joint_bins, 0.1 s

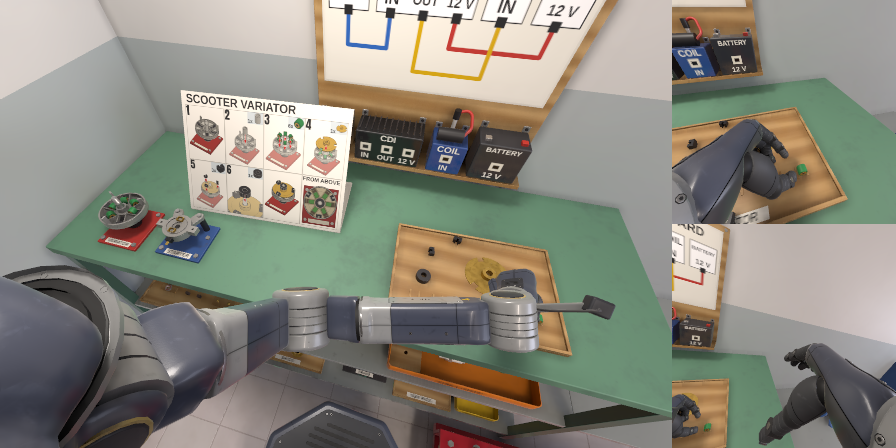R joints 97 50 -26 131 71 -100 27, 338 -410 1130, 46 15 -87, 81 -46 36, 96, tips 15 -12 123, 21 106 124, 4 106 125, -13 107 122, -28 104 102. L joints -28 42 -50 71 -5 -66 100, 447 -272 862, 7 -57 -82, -99 -12 0, 11, tips 15 -28 124, 15 -65 126, 6 -43 74, -10 -40 66, -21 -39 59. Torso joints 568. Base. Head 18 52. Camera 104 21 1423, 59 19 -78, 31 -95 0

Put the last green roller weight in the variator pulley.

128 128 128 128 128 128 128 255 128 128 128 128 128 128 128 128 128 128 128 128 128 128 128 125 129 128 122 127 133 130 28 128 128 128 128 128 128 128 128 128 128 128 128 128 128 128 128 128 128 128 128 128
